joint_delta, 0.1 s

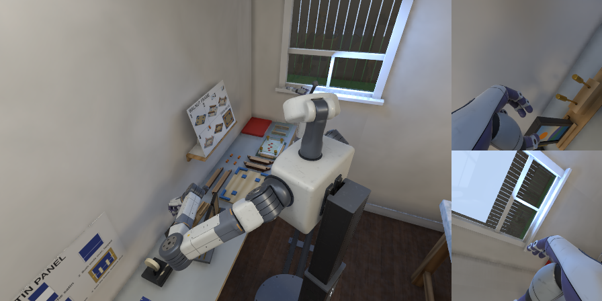R joints 34 15 29 143 -16 -96 102, 445 -499 637, 98 -20 5, -18 -93 -31, 96, tips 15 -12 123, 21 106 124, 4 106 125, -13 107 122, -28 104 102. L joints 45 54 -68 109 20 -80 59, 535 317 208, -4 32 -95, -99 -14 0, 36, tips 15 -21 125, 24 -72 125, 6 -73 125, -10 -40 66, -22 -39 60. Torso joints 889. Base. Camera -277 668 1245, 60 -52 -61, -69 -72 -6

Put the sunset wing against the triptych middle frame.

R499500501500501501500500 L483510511450492499534500t500500500r500500500l500500500 B500500500
